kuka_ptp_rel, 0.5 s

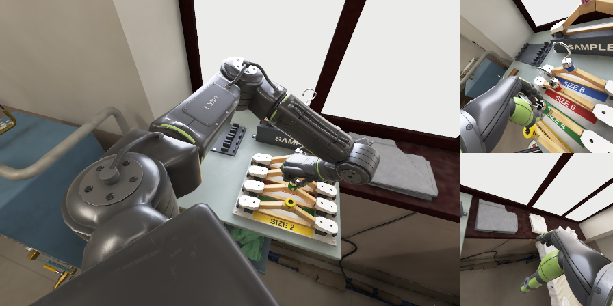R joints 95 27 -65 87 -119 96 -128, 578 -114 399, 0 0 -100, 100 0 0, 96, tips 15 -12 123, 21 106 124, 4 106 125, -13 107 122, -28 104 102. L joints 89 34 -108 104 75 -109 167, 432 234 130, 1 3 -100, 10 -99 -3, 18, tips 15 -29 124, 24 -62 126, 6 -61 124, -10 -43 57, -22 -42 51. Torso joints 467. Base. Head 54 48. Camera 71 64 638, 39 54 -74, 81 -59 0

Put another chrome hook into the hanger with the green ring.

R: PTP_REL {A1 -0.19, A2 0.06, A3 -0.08, A4 0.17, A5 -0.11, A6 -0.12, A7 0.12}
L: PTP_REL {A1 6.90, A2 9.15, A3 -11.57, A4 18.46, A5 -24.83, A6 16.92, A7 -31.03}
L: GRIP(0.2)
L: SET_thumb({thumb_x 3.5, thumb_y -25.0, thumb_z -12.2})
L: SET_index({index_x -3.0, index_y 14.6, index_z -7.3})
L: SET_middle({middle_x -1.0, middle_y 11.8, middle_z -4.8})
L: SET_ring({ring_x 0.2, ring_y 1.0, ring_z -0.3})
L: SET_little({little_x 0.6, little_y 1.0, little_z 1.0})
SET_torso({t1 1.9})
